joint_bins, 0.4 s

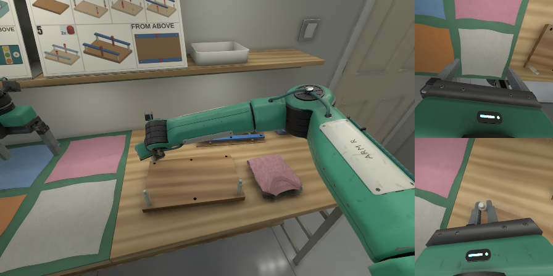R joints 97 7 -105 91 -120 56 -112, 652 142 77, 54 31 -78, 50 -87 0, 15. L joints 108 68 -90 105 101 -104 39, 528 403 221, 0 0 -100, 1 -100 0, 110. Torso joints 547. Base. Head -7 38. Camera 141 -8 531, 78 -9 -61, -12 -99 0

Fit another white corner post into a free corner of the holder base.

125 128 126 127 124 126 129 1 128 128 128 128 128 128 128 255 128 128 128 128 128 128
